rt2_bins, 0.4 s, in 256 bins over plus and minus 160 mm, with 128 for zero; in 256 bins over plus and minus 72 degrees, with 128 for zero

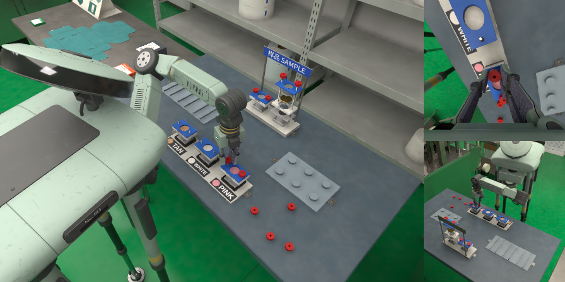R 454 -194 106, 0 0 -100, 85 -52 0, 23. Base. Camera -110 -538 899, 55 40 -73, 59 -81 0

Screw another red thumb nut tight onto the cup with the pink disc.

0 128 128 123 128 128 128 222 128 128 128
